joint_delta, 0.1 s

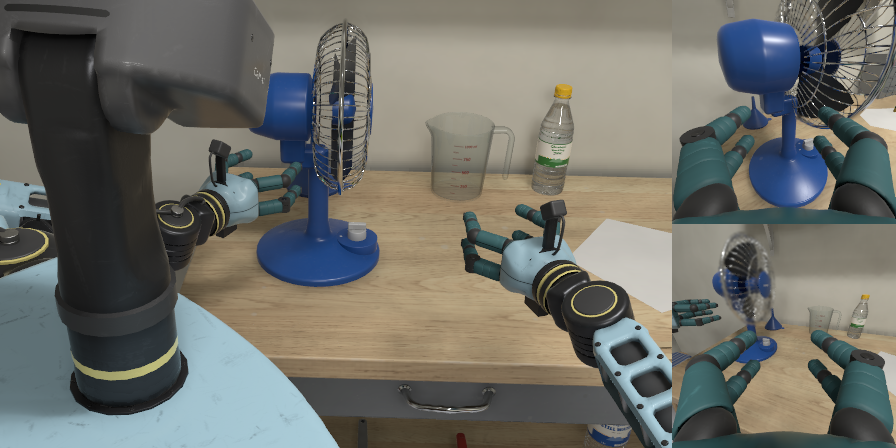R joints 71 22 -77 79 137 -10 24, 618 121 212, 44 90 -4, 90 -44 0, 56, tips 19 -36 131, 19 36 131, -19 36 131, -19 -36 131. L joints 87 101 -108 129 -26 -49 -159, 522 456 200, 95 30 -2, 30 -95 0, 69, tips 19 43 131, 19 -43 132, -19 -43 132, -19 43 132. Torso joints 697. Camera -102 -336 681, 60 63 -49, 73 -69 2

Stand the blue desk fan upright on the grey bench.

R501499500499495500505499t500501500i500500500m500500500r500500500 L484499514499499500504501t500500500i500500500m500500500r500500500 T472
